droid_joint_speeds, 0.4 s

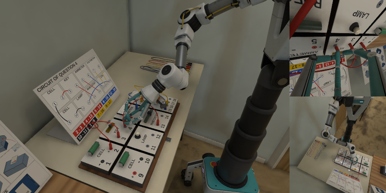R joints 59 21 -111 94 0 -53 62, 612 107 85, 67 31 -67, 30 72 63, 18, tips 0 0 197, 23 10 193, 18 -10 178. Torso joints 518. Base. Camera 444 753 711, 9 -79 -60, -99 -12 0

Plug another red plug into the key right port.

[-0.01, -0.01, 0.01, 0.00, 0.01, -0.02, 0.01, 0.89, 0.000, -0.008, 0.006, 0.000, 0.000, 0.000, 0.000, 0.000, 0.000, 0.000, 0.000, 0.000, 0.000]
